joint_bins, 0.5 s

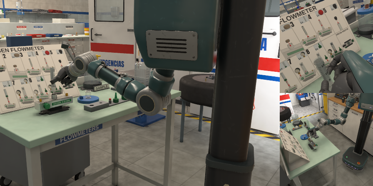R joints 17 13 10 93 -1 -52 77, 668 -326 128, 73 33 -61, 41 -91 0, 5, tips 18 32 106, 18 60 108, 6 44 63, -10 42 56, -22 42 51. Torso joints 766. Base. Camera -106 652 395, 34 -91 -25, -94 -35 2

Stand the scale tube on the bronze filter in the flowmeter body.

126 126 128 122 124 136 128 0 128 128 128 128 128 128 128 128 128 128 128 128 128 128 128 128 128 128 128
